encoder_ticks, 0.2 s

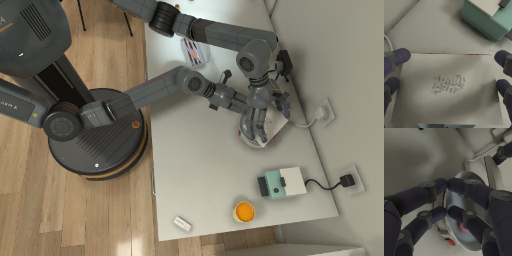R joints 47 -13 -70 62 4 -48 80, 737 356 826, 67 46 -58, 72 -20 67, 0, tips 22 -9 175, 22 8 175, -22 8 176, -22 -12 176. L joints 42 30 -12 73 -143 77 -96, 851 327 879, 57 -8 -82, -13 -99 0, 113, tips 22 72 178, 22 -60 177, -22 -81 176, -22 82 176. Torso joints 562. Camera 849 -149 1664, -24 33 -91, 79 61 1
2578,1896,1254,2756,2091,1500,2954,0,22,-9,175,22,8,175,-22,8,176,-22,-12,176,2527,2393,1912,2875,416,2919,958,113,22,72,178,22,-60,177,-22,-81,176,-22,82,176,562

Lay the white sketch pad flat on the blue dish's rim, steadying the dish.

2577,1896,1254,2756,2090,1500,2954,0,22,-7,175,22,6,174,-22,5,174,-22,-7,174,2503,2391,1921,2886,407,2908,963,113,22,72,178,22,-60,177,-22,-69,179,-22,71,179,562
